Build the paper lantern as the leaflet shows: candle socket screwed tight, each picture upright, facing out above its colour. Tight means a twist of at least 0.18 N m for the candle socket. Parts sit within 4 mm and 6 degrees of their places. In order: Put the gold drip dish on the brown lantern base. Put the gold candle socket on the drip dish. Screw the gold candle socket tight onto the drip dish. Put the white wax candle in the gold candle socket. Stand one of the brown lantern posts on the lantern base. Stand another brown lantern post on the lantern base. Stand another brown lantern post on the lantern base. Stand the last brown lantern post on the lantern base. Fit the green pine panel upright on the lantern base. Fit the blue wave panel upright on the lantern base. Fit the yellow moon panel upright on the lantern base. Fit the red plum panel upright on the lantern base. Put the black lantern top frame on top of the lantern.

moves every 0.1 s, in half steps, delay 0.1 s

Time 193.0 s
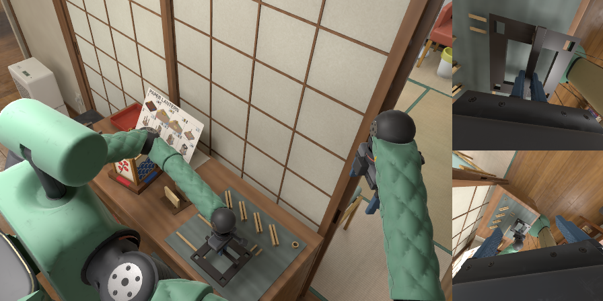C546 R596683390500600500508500400110e580677276 L508819425501600500433501426014e427764518

L436446571500498500500
L434446575500496500500
L433448577e419452552
L433448577500498502500
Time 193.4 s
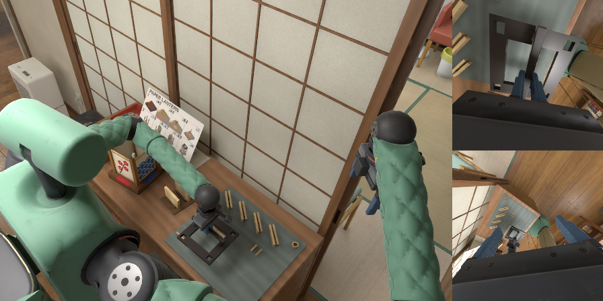C546 R596683390499600500508500400110e580677275 L495807442501600500434501425014e409756531

L434452575500496502500
L432452574
L431452576502498500500
L431454578502498500500
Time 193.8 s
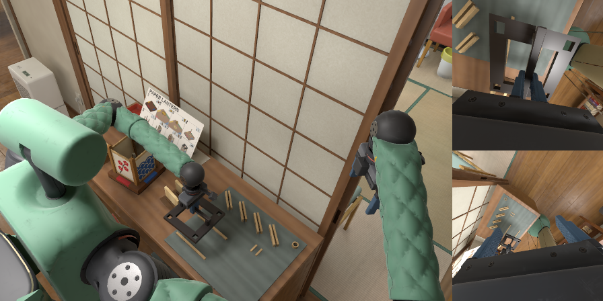C546 R596683390499600500508500400110e580677275 L480797458501600500436500423014e389745541

L431456578500496500500
L431458576e396444516
L431458578500496500500
L431460576
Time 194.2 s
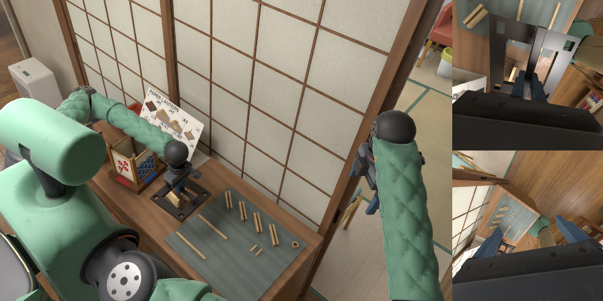C546 R596683390500600500508500400110e580677275 L466788475501600500437501422014e364734546

L429460578
L429462580500496502500
L429466580
L429472580502498500500
